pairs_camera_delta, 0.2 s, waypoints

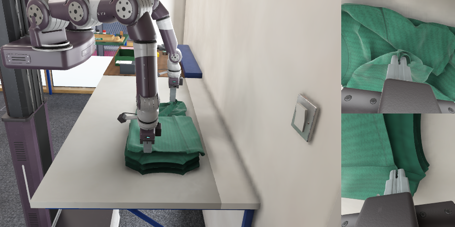R -83 126 1046, -6 75 66, 2 66 -75, 2. L 10 -76 1480, -4 91 41, 5 42 -91, 2. Base. Camera 632, 5 -91 -41

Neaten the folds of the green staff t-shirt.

R: position x=+0 y=+0 z=+0 rotation rx=+0.5 ry=-0.1 rz=+0.2 grip=+1 | L: position x=-24 y=-1 z=-28 grip=+1 | base forward=+0 left=+0 turn_left=+0.0
